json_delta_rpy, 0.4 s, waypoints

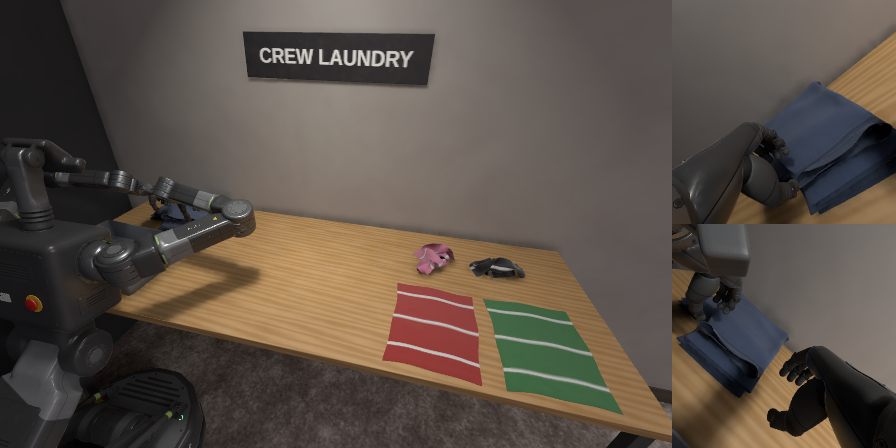R 514 -107 133, 21 3 -98, 97 14 21, 49, tips 15 15 124, 21 79 125, 4 79 125, -12 79 122, -28 82 109. L 578 88 105, 18 -1 -98, -98 6 -18, 38, tips 15 -21 124, 21 -74 125, 4 -75 125, -13 -75 122, -28 -77 109. Base. Camera -450 -905 733, 85 17 -50, 21 -98 2

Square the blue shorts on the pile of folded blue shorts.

{"right": {"position": {"x": 0.2, "y": -0.1, "z": 0.0}, "grip": 0.52, "thumb": {"thumb_x": 0.1, "thumb_y": 0.5, "thumb_z": 0.0}, "index": {"index_x": 0.0, "index_y": 0.2, "index_z": 0.0}, "middle": {"middle_x": 0.0, "middle_y": -0.4, "middle_z": 0.0}, "ring": {"ring_x": 0.0, "ring_y": 0.2, "ring_z": 0.0}, "little": {"little_x": 0.1, "little_y": -0.4, "little_z": -0.1}}, "left": {"position": {"x": 33.8, "y": -21.0, "z": -21.3}, "rotation": {"roll": -0.1, "pitch": 0.3, "yaw": 0.7}, "thumb": {"thumb_x": 0.1, "thumb_y": 1.4, "thumb_z": -0.2}, "index": {"index_x": 0.0, "index_y": 0.5, "index_z": 0.0}, "middle": {"middle_x": 0.0, "middle_y": 0.3, "middle_z": 0.0}, "ring": {"ring_x": 0.0, "ring_y": 0.9, "ring_z": 0.0}, "little": {"little_x": 0.0, "little_y": 0.9, "little_z": 0.0}}, "base": {"forward": 0.1, "left": 0.2, "turn_left": 0.0}}
